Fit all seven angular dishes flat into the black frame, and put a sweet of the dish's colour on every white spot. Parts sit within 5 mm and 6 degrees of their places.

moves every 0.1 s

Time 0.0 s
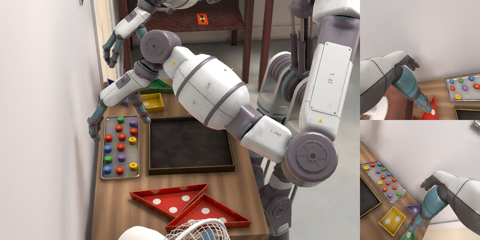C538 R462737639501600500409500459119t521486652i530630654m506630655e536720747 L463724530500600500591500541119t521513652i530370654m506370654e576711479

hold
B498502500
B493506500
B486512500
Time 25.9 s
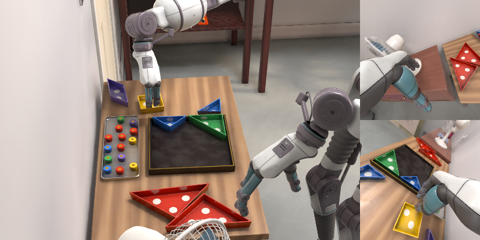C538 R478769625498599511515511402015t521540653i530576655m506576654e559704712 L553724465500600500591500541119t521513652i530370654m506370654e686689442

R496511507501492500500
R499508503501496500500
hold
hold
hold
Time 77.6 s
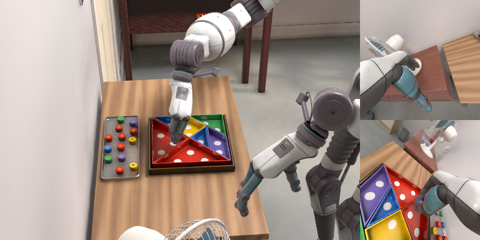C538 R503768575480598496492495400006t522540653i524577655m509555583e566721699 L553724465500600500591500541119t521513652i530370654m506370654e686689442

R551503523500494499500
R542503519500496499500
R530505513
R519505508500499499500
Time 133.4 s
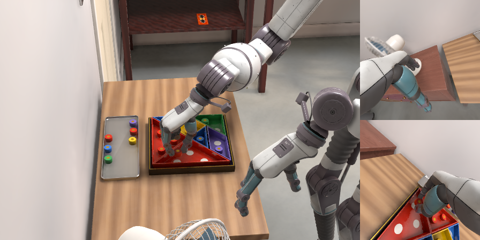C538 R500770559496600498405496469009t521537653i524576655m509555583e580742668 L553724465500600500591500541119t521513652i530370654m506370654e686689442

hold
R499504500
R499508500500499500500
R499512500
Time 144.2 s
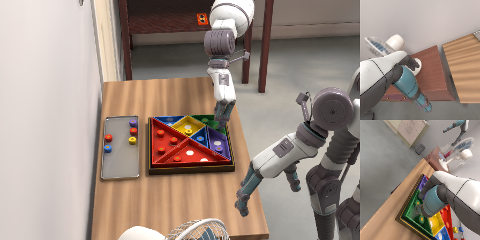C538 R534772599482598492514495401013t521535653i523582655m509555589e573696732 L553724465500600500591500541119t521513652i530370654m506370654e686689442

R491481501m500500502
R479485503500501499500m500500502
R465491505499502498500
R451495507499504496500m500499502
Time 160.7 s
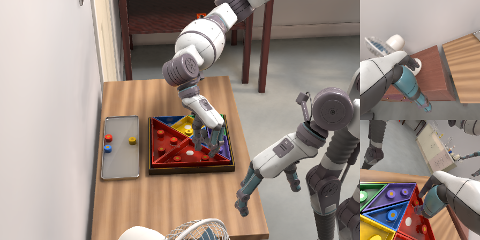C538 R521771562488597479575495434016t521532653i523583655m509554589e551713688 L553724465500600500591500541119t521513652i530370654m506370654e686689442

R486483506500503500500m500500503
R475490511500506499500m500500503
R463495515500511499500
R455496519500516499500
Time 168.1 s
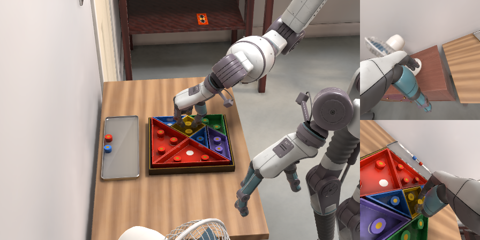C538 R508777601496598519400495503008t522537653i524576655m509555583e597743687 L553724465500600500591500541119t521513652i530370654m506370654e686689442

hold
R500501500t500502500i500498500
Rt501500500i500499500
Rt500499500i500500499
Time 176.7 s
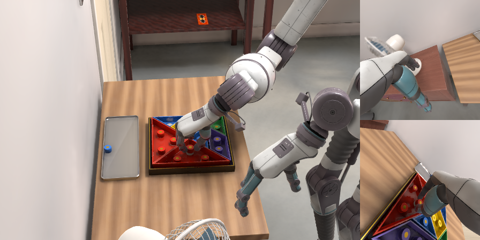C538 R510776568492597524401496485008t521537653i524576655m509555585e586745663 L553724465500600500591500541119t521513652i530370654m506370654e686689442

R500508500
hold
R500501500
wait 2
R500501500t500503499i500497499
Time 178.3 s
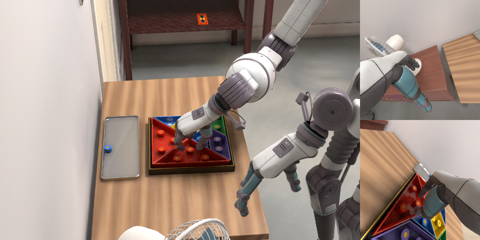C538 R510773568492597523401495485018t521530653i523584655m509553590e586746663 L553724465500600500591500541119t521513652i530370654m506370654e686689442

R495478500500498500500t500503500
R484483502500495500500t500503500i500499500m499501502e484492506
R472490504499491499500e479488512
R460494506499484499500e474483520
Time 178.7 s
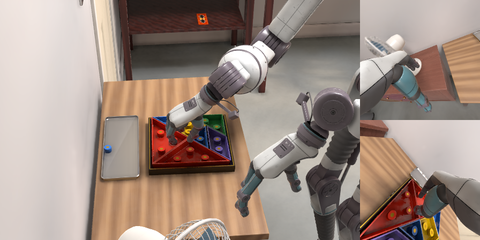C538 R502767569490597522403496476015t522533653i523583655m508554592e580743665 L554724465500600500591500541119t521513652i530370654m506370654e686689442

R454497506499478499500
R453499507499474499500
R456499507499472499500
R457499507498471499500
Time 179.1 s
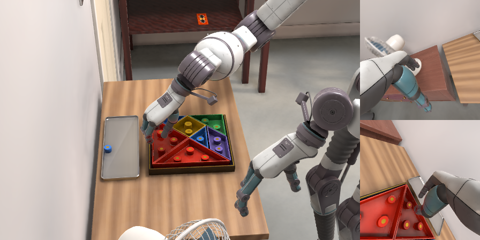C538 R483767571484597518419497441015t522533653i523583655m508554592e568733675 L553724465500600500591500541119t521513652i530370654m506370654e686689442

R458500506497471499500
R457500507497471498500
R456500507498471498500
R454501507497472499500
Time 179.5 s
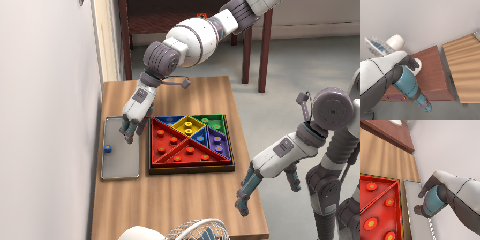C538 R465767573481598509450498413015t522533653i523583655m508554592e555720683 L553724465500600500591500541119t521513652i530370654m506370654e686689442

R453504507497474499500
R456509507497479499500
R462512506497484499500
R476516504498489500500
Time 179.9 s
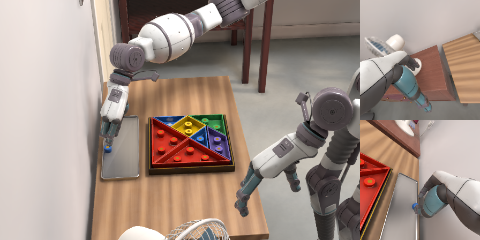C538 R448771576481598500476495403015t522533653i523583655m508554592e544711678 L553724465500600500591500541119t521513652i530370654m506370654e686689442

R488514501499494500500
R496509500
R499502501
hold
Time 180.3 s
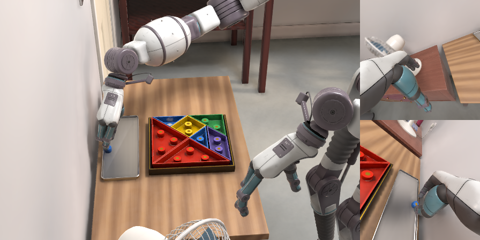C538 R446774576481598498480494402015t522533653i523583655m508554592e543710675 L553724465500600500591500541119t521513652i530370654m506370654e686689442

hold
R500504500
R499507499501499501500
R500511499
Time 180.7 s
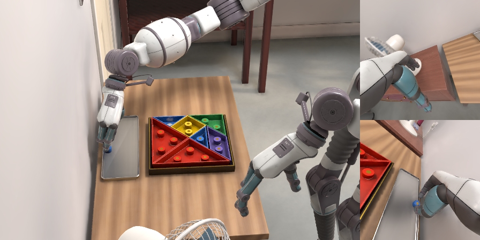C538 R446776576480598499480495402015t522533653i523583655m508554592e543711674 L553724465500600500591500541119t521513652i530370654m506370654e686689442

R500512500
R500511500
R500508500
R500504500
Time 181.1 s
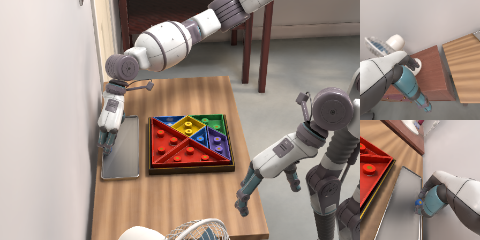C538 R446780576480598499480495402015t522533653i523583655m508554592e544712673 L553724465500600500591500541119t521513652i530370654m506370654e686689442

hold
hold
Rt500503500i500496500
Rt500505500i500494500
Ri501494500
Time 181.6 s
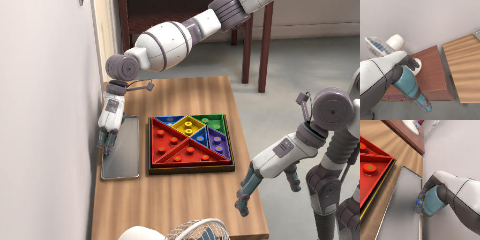C538 R446780576480598499480495402009t521536653i523578655m508554592e544712673 L553724465500600500591500541119t521513652i530370654m506370654e686689442

Rt500505500i501494500
Rt500505500
Rt500503499i500496499
R500500500m500500497
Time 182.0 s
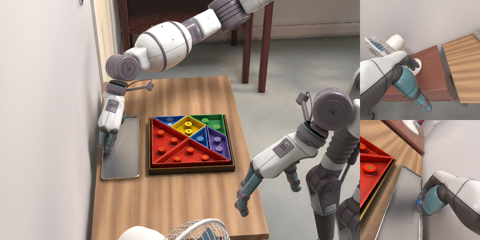C538 R446780576480598499480495402007t521538654i524576655m508554592e544712673 L553724465500600500591500541119t521513652i530370654m506370654e686689442

Rm501500496
R499496500t501503499m501500496
R499491500m500500496
R501484501500499500500
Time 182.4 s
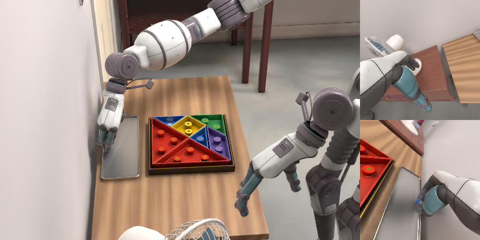C538 R446778576480598499480495402007t521537653i524576655m509554587e544712673 L553724465500600500591500541119t521513652i530370654m506370654e686689442

R505479503500496500500
R511478508500491500500
R520483514500484499500
R526490519500477499500
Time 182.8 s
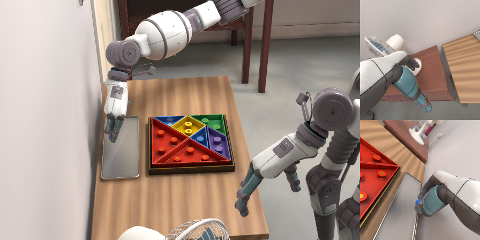C538 R452770580480598496497495400007t521537653i524576655m508554586e543709679 L553724465500600500591500541119t521513652i530370654m506370654e686689442

R528495519500472499500
R527497519500470499500t500504499m500500499
R525499517500469498500t501506499i501495499
R524500516500468498500m500500498
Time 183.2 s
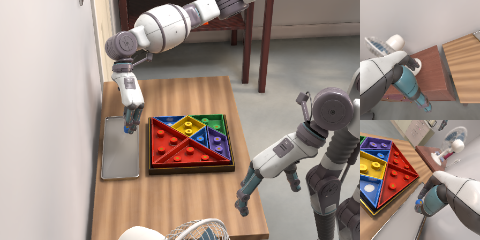C538 R463768587484598488540495408007t521538653i524576655m509555585e544707685 L553724465500600500591500541119t521513652i530370654m506370654e686689442

R523501515501468498500i501494498m500500498
R522501516501469499500t500505499m500500498
R522501515501469499500
R523502516501469498500e491491494
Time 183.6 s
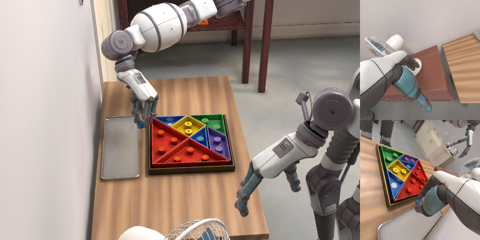C538 R473768593490598482576496435007t521538653i524575655m509555583e542705684 L553724465500600500591500541119t521513652i530370654m506370654e686689442

R523501515501468498500
R524500516501469499500
R526501517501469499500
R527502518501472499500
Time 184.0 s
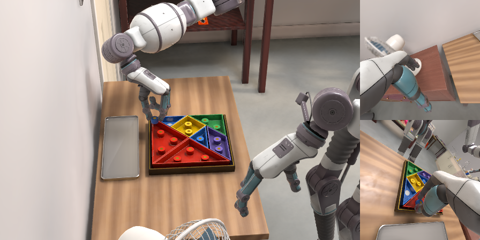C538 R483768600499598480596496474007t521538653i524575655m509555583e539702683 L553724465500600500591500541119t521513652i530370654m506370654e686689442

R527502518501476499500
R524504516501482499500
R518505512501489499500
R511505507501494499500
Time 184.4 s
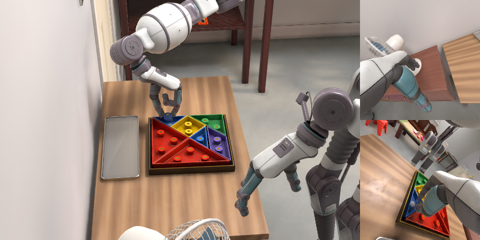C538 R493770606504598481600495496007t521538653i524575655m509555583e541701687 L553724465500600500591500541119t521513652i530370654m506370654e686689442

Rt501504499i500497499
Rm500500501
hold
Rm500500502
R500501500
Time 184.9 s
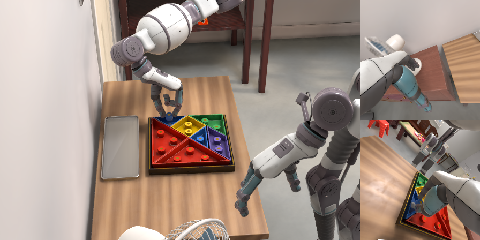C538 R493770607505598481600495497007t521538653i524576655m509555584e541702688 L553724465500600500591500541119t521513652i530370654m506370654e686689442

R501502500
R501505501
R501508501499500499500
R501509501
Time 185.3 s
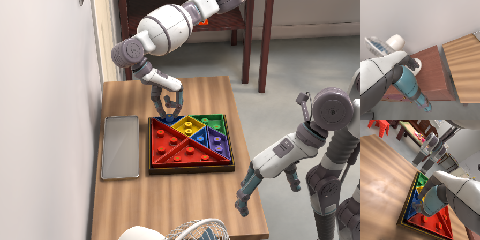C538 R493772607505598481600494497007t521538653i524576655m509555585e542702687 L553724465500600500591500541119t521513652i530370654m506370654e686689442

R500509500
R500508500
R500507500
R500504500
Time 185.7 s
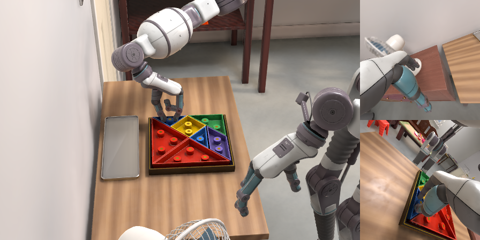C538 R493776607506598480600494497007t521538653i524576655m509555585e542704686 L553724465500600500591500541119t521513652i530370654m506370654e686689442

hold
hold
Rt501503499i500497499
Rt500501500i500499500
Rt500499500i500501500
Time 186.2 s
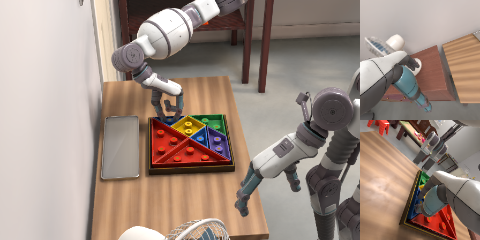C538 R493776607506598480600494497008t521538653i524576655m509555585e542704686 L553724465500600500591500541119t521513652i530370654m506370654e686689442

hold
Rt500499500i500501500
Rt500499500i500501500
Rt500497500i499503500
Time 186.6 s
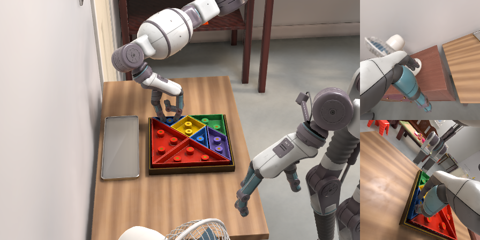C538 R493776607505598480600494497009t521536653i524578655m509555585e542704686 L553724465500600500591500541119t521513652i530370654m506370654e686689442

Ri499504500m500500501
hold
Rt500498500i500504500
Ri499504500
Rt500498500i499505500
Ri499505501
R500498499
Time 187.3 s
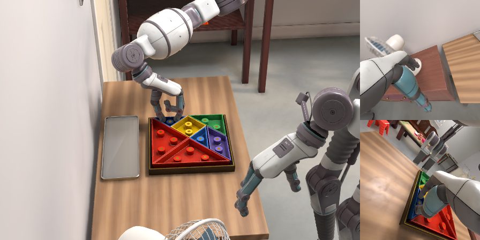C538 R493776607505598481600494497012t521535653i523580654m509555586e542704686 L553724465500600500591500541119t521513652i530370654m506370654e686689442

R500497499m500500507
R500496500t500502500i500499500m500500506
R500495500t500504499i500497499m500500501
R500489500t500503500m500500496
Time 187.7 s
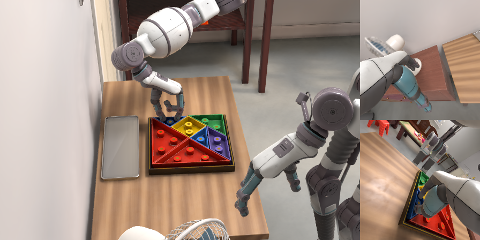C538 R493774607505598481600494497011t522536653i523581654m509554591e542703687 L553724465500600500591500541119t521513652i530370654m506370654e686689442

R500482501500501500500t500498501i500501501m500500502e498491507
R501473505500507500500m500500503e501489517
R504466510500514500500e506489528
R508466517500522499500m500500501e515489542
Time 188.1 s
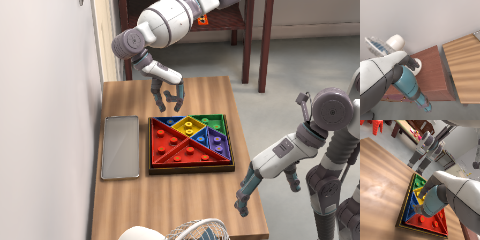C538 R494764608503598481599494487013t521535653i523582655m509554592e543699694 L553724465500600500591500541119t521513652i530370654m506370654e686689442

R510467524500528500500
R512470529499531500500
R513473531499531500500
R512476531499528499500
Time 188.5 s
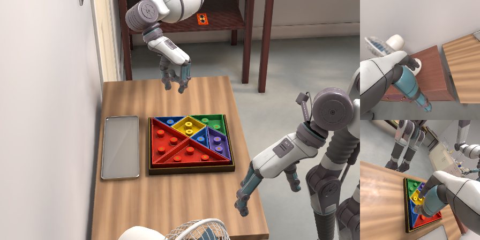C538 R498751620494598482585496447013t521535654i523582655m509554593e554692717 L553724465500600500591500541119t521513652i530370654m506370654e687689442

R511479529498524499500
R509484523498516499500
R507489517499509500500
R503494509
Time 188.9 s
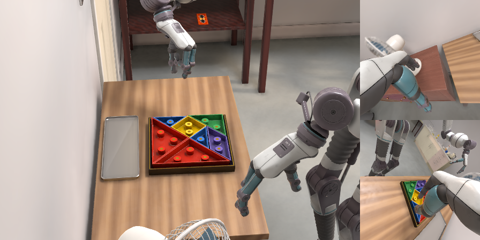C538 R502743629490598483569495428013t521535654i523582655m509554593e563681732 L554724465500600500591500541119t521513652i530370654m506370654e687689442

hold
hold
hold
hold
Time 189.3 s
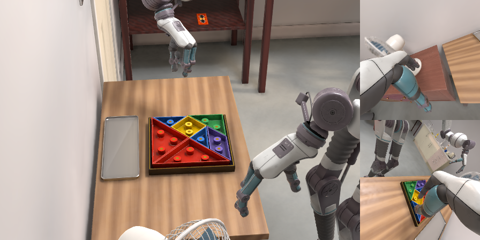C538 R502743630490598483569494428013t521535654i523582655m509554593e564681733 L553724465500600500591500541119t521513652i530370654m506370654e686689442

hold
hold
hold
hold
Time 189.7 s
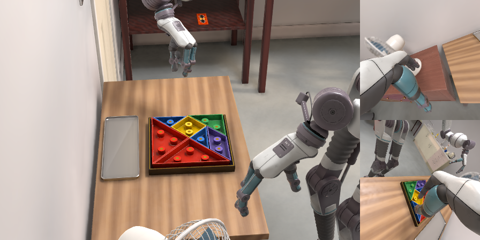C538 R502743630490598483569494428013t521535654i523582655m509554593e564681733 L553724465500600500591500541119t521513652i530370654m506370654e686689442

hold
hold
hold
hold
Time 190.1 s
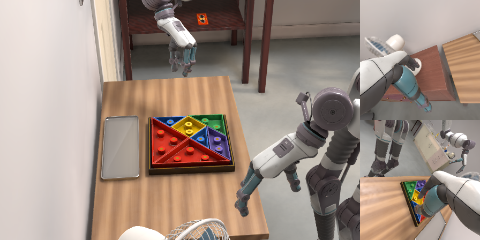C538 R502743630490598483569494428013t521535654i523582655m509554593e564681733 L553724465500600500591500541119t521513652i530370654m506370654e686689442

done
